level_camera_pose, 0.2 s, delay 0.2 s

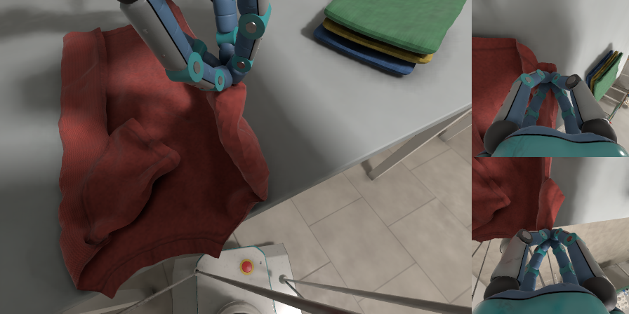R -8 101 133, 28 96 8, 92 -24 -31, 0, tips 0 -8 123, 6 0 124, 0 5 124, -6 0 122. L -129 154 388, 52 79 32, 20 -48 86, 1, tips 0 7 124, 8 0 123, 0 -8 123, -8 0 124. Base. Head -8 60. Camera 236, 0 87 50, 100 0 0
R498525283528596508592476469000t500500500i500500500m500500500r500500500 L468539347552579532520452586001t500500500i500500500m500500500r500500500 B500500500 E500500

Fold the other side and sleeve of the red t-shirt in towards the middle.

R501525283528596506590476463000t500528478i463500462m500462461r534500468 L475539349554579529525452584000t500470476i463500466m500537466r539500463 B502496537 E500499
